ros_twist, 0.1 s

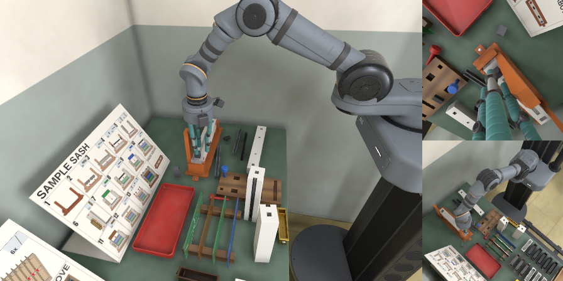R 638 -63 874, 0 0 -100, 100 -6 0, 32. Base. Camera 478 600 1468, 14 -76 -64, -99 -15 -3

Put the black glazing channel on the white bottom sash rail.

twist: {linear: {x: -0.106, y: -0.115, z: 0.002}, angular: {x: 0.00, y: 0.00, z: 0.00}}
gripper: {position: 0.032}
cmd_vel: {linear: {x: 0.000, y: 0.000}, angular: {z: 0.00}}
